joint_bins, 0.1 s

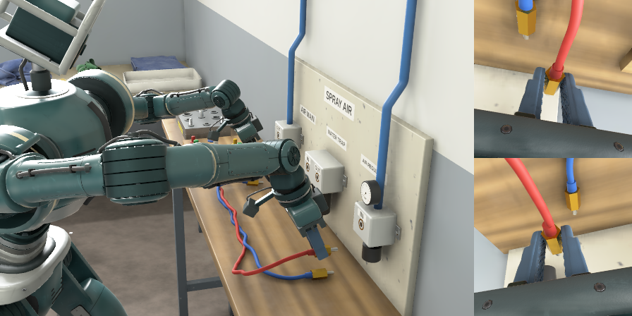R joints 109 25 -113 87 -88 59 -136, 581 -86 969, 38 12 -92, -32 95 -1, 20. L joints 4 72 5 123 59 -90 47, 422 424 944, 42 16 -89, -33 94 1, 20. Torso joints 362. Base. Camera 558 -1040 1528, -13 92 -37, 99 13 -1

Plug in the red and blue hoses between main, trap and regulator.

129 120 131 127 129 131 135 0 134 130 126 131 132 123 132 0 128 128 128 128
